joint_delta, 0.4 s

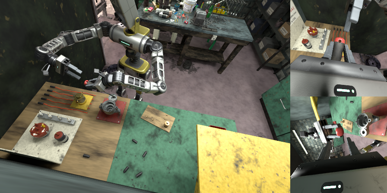R joints 87 32 -66 66 -43 81 22, 520 -58 379, -17 89 -42, 16 -40 -90, 50. L joints 70 33 -48 95 -86 63 -24, 522 14 345, 27 -83 -49, -96 -27 -6, 32. Torso joints 476. Base. Camera 835 490 996, -52 -19 -83, -47 88 9

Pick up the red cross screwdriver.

R509480492469492503506500 L524469502466529528471490 B500500500
